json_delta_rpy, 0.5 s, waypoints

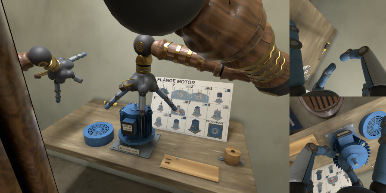R 491 -36 209, 3 10 -99, 90 42 7, 24, tips 0 -22 163, 146 0 157, 0 22 163, -146 0 157. L 581 409 290, 78 26 -57, -6 94 34, 24, tips 0 22 163, 144 0 160, 0 -22 163, -146 0 157. Base. Camera -138 -316 569, 85 35 -39, 37 -93 -2

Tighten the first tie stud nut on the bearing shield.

{"right": {"position": {"x": 20.4, "y": 2.9, "z": 25.0}, "rotation": {"roll": -0.8, "pitch": -2.2, "yaw": 36.5}, "thumb": {"thumb_x": 0.0, "thumb_y": -0.1, "thumb_z": 0.0}, "index": {"index_x": -0.8, "index_y": 0.0, "index_z": 0.4}, "middle": {"middle_x": -0.1, "middle_y": 0.3, "middle_z": 0.2}, "ring": {"ring_x": 0.9, "ring_y": 0.0, "ring_z": 0.9}}, "left": {"position": {"x": 0.1, "y": -0.6, "z": -0.1}, "rotation": {"roll": 0.2, "pitch": 0.4, "yaw": -0.1}, "grip": 0.13, "thumb": {"thumb_x": 0.0, "thumb_y": -0.1, "thumb_z": 0.0}, "index": {"index_x": 2.8, "index_y": 0.0, "index_z": -2.8}, "middle": {"middle_x": -0.4, "middle_y": -0.3, "middle_z": 0.0}, "ring": {"ring_x": -0.1, "ring_y": 0.0, "ring_z": 0.0}}, "base": {"forward": 0.1, "left": 0.0, "turn_left": 0.0}}
